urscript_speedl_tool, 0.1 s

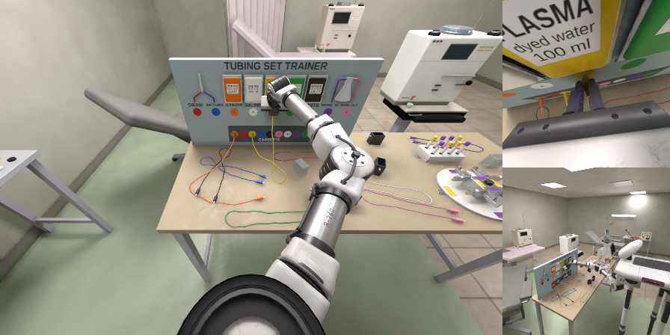R 97 414 771, 1 75 66, 100 0 -2, 11. Base. Head 0 45. Camera 624, 0 71 71, 100 0 0

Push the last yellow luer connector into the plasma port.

speedl(in_tool([0.000, 0.000, 0.000, 0.00, 0.00, 0.00]), a=5)
rq_move(254)
set_base([0.000, 0.000, 0.00])
set_head([0.00, 0.00])
